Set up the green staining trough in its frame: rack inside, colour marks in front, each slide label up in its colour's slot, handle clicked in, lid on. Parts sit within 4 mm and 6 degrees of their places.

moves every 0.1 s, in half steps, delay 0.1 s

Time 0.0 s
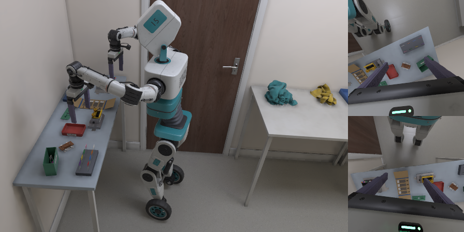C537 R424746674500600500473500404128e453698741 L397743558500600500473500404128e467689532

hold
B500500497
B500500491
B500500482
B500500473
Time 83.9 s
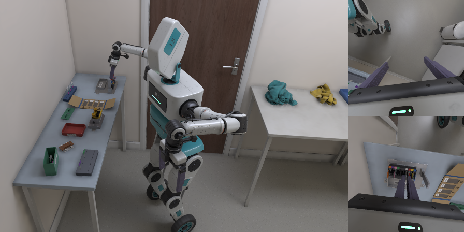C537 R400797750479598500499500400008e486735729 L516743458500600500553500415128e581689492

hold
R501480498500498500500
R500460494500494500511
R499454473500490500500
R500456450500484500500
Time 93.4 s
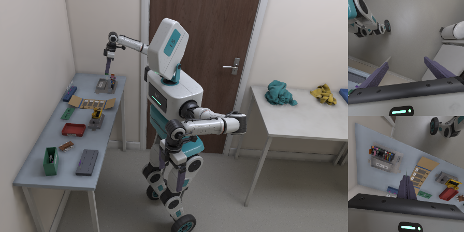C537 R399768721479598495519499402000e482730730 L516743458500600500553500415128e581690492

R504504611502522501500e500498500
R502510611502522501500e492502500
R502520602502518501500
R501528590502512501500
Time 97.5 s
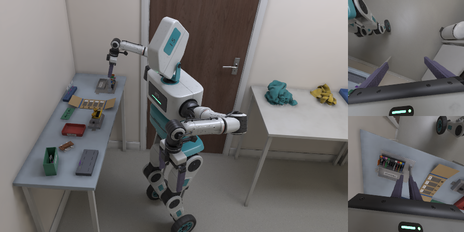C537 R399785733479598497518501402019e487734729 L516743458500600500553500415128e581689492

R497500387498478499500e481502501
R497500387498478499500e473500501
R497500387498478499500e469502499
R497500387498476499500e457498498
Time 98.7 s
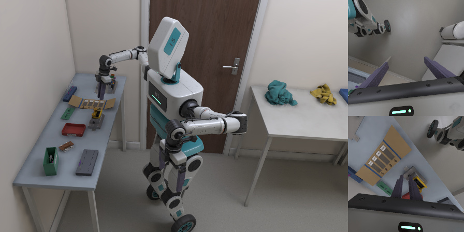C537 R398785657483598488564501424019e455729725 L516743458500600500553500415128e582689492

R496500389498478499500
R496498389498476499500
R498498389498476499500
R498500389499478502500e421486421
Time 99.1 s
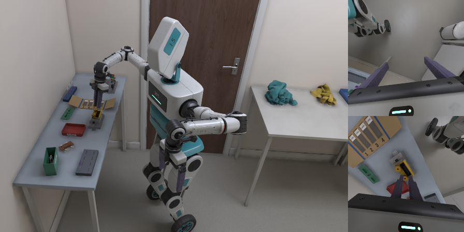C537 R398785632487598485577500436019e434726713 L516743458500600500553500415128e582689492

R496500389499478502500e427480415
R496498389498478499500e435484413
R498500389498478499500
R498502389498478499500
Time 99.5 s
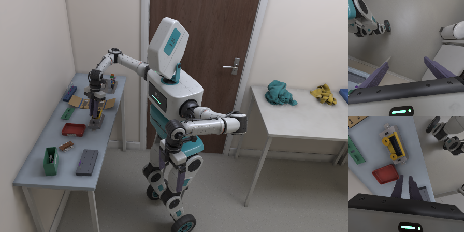C537 R397785608490598483587500450019e417722693 L516743458500600500553500415128e581689492

R498500389498478501500
R498498389499478502500
R498500389499478502500e476492395
R498500389498478499500
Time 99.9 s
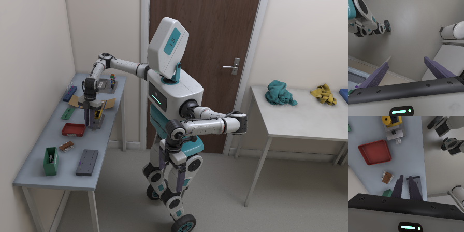C537 R397785583493598481594500466019e407722670 L516743458500600500553500415128e581689492

R498498389498478499500
R498500389498478501500
R496504391499478502500
R496506391499478502500
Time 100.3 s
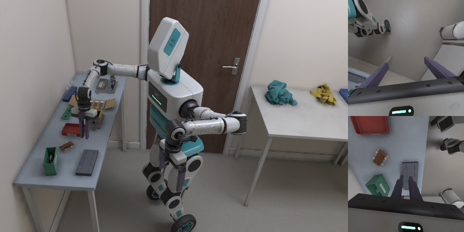C537 R397785558497598480598500483019e406721646 L516743458500600500553500415128e581690492

R498512391498478501500e527502391
R497522401498486501500e533512399
R495530417498492501500e536520410
R495536446
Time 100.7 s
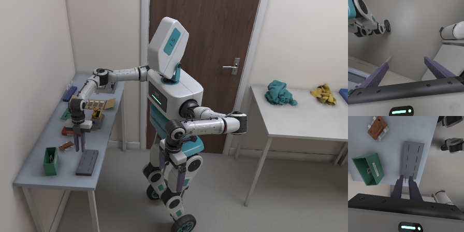C537 R397788534500598480600499497019e412723621 L516743458500600500553500415128e582689492

R495532476
R495518495
R498506499
hold
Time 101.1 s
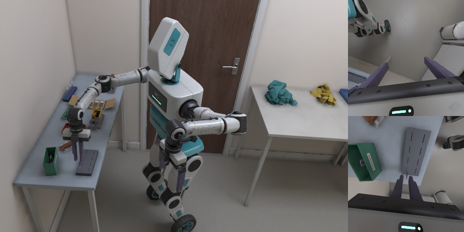C537 R396795526500598479600499499019e416727613 L516743458500600500553500415128e581690492

hold
hold
R500508500
R498516499
R498518499
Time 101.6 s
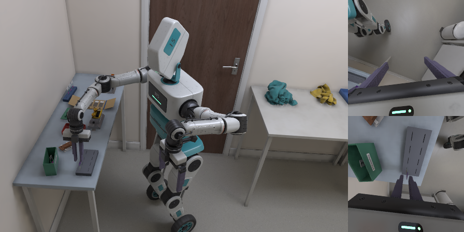C537 R396796526500598479600500499019e416727613 L516743458500600500553500415128e581690492

R500514500
R500508500
hold
hold
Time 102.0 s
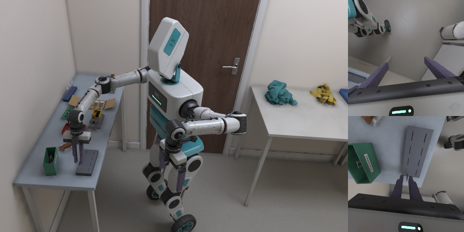C537 R396798526500598479600500499019e416729613 L516743458500600500553500415128e581690492

R500500500500500500481
hold
hold
hold
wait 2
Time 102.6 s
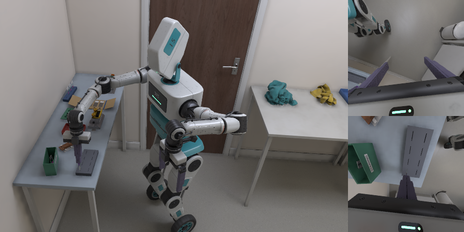C537 R396798526500598479600500499000e416729613 L516743458500600500553500415128e581690492

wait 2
R500484500
R500462500499502502500
R500440500499506502500
R499424502500512500500
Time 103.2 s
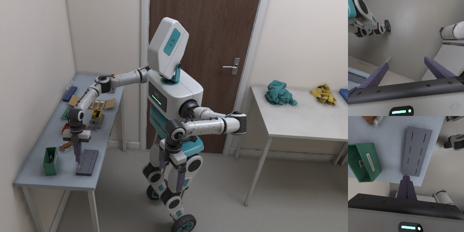C537 R396795526499598479600500498000e416727613 L516743458500600500553500415128e581690492

R499418504501514498500e503452497
R500420508501514498500
R501434532500516500500
R502452559500516500500
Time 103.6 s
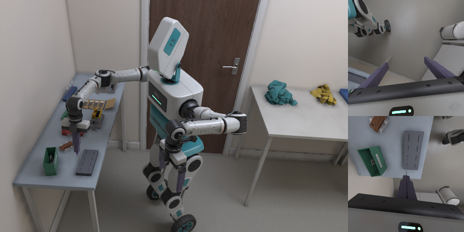C537 R396777527498598479599500489000e416718614 L516743458500600500553500415128e581689492

R501468584500516500500
R501480600502518499500e469484599
R501488606502520499500e476486605
R502494609501520498500
